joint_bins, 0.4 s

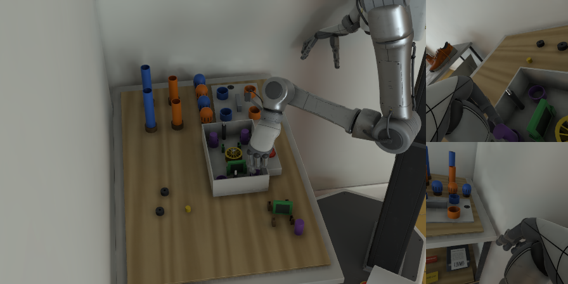R joints -42 19 -27 131 -4 -44 35, 274 -204 900, 5 33 -94, 99 -11 1, 104, tips 9 -10 133, 25 112 135, 7 113 135, -11 113 131. L joints -21 6 -16 114 -36 -98 98, 312 360 879, 2 0 -100, 2 -100 0, 11, tips 15 -29 134, 18 -64 136, 7 -48 68, -11 -47 60. Torso joints 938. Base. Camera -49 1509 2079, 29 -68 -68, -92 -39 -1

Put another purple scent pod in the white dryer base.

128 128 128 128 128 128 128 255 128 128 128 128 128 128 128 128 128 128 128 128 128 132 124 120 132 133 137 0 128 128 128 128 128 128 128 128 128 128 128 128 128 128 128 128
